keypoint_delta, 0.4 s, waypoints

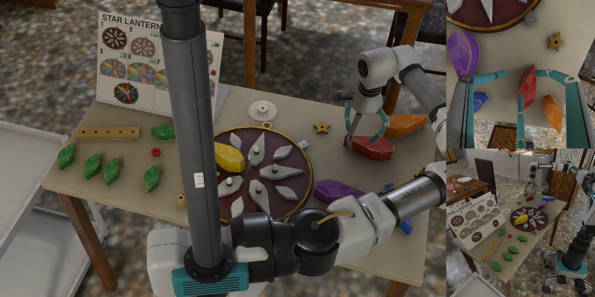R 344 1216 1004, 0 100 1, 60 -1 80, 70, tips 0 -42 200, 36 21 199, -36 21 199. Base. Camera 1304, -3 78 63, 100 4 0

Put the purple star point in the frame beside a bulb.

R479496463504500490494500508t500498500i501501500m498501500 B500500500
